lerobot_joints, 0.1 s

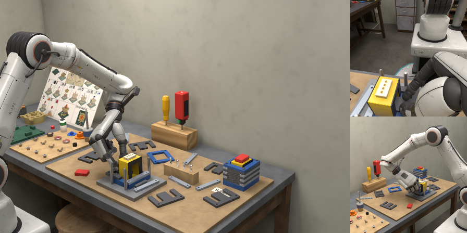R joints -5 31 93 -59 123 168, 490 -81 870, -4 -54 -84, -99 15 -5, 0, tips 19 53 177, 24 80 179, 9 64 89, -14 61 79, -31 59 72. Torso joints 407. Base. Camera -415 -1049 1496, 73 59 -33, 62 -78 -2
{"j1.pos": -5.5, "j2.pos": 30.6, "j3.pos": 93.2, "j4.pos": -58.9, "j5.pos": 122.5, "j6.pos": 168.0, "grip.pos": 0, "thumb_x.pos": 19.1, "thumb_y.pos": 53.3, "thumb_z.pos": 176.7, "index_x.pos": 23.6, "index_y.pos": 80.4, "index_z.pos": 178.7, "middle_x.pos": 8.9, "middle_y.pos": 64.1, "middle_z.pos": 89.3, "ring_x.pos": -14.1, "ring_y.pos": 61.3, "ring_z.pos": 79.2, "little_x.pos": -31.1, "little_y.pos": 59.4, "little_z.pos": 71.8, "t1.pos": 407.0, "forward.pos": 0.0, "left.pos": 0.0, "turn_left.pos": 0.0}

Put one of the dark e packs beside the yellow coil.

{"j1.pos": -4.9, "j2.pos": 30.4, "j3.pos": 93.3, "j4.pos": -59.3, "j5.pos": 122.5, "j6.pos": 167.5, "grip.pos": 0, "thumb_x.pos": 22.9, "thumb_y.pos": 70.4, "thumb_z.pos": 170.9, "index_x.pos": 25.8, "index_y.pos": 63.6, "index_z.pos": 172.7, "middle_x.pos": 8.9, "middle_y.pos": 63.6, "middle_z.pos": 89.2, "ring_x.pos": -14.7, "ring_y.pos": 61.3, "ring_z.pos": 79.2, "little_x.pos": -30.4, "little_y.pos": 59.0, "little_z.pos": 72.3, "t1.pos": 407.1, "forward.pos": 0.1, "left.pos": 0.0, "turn_left.pos": 0.0}
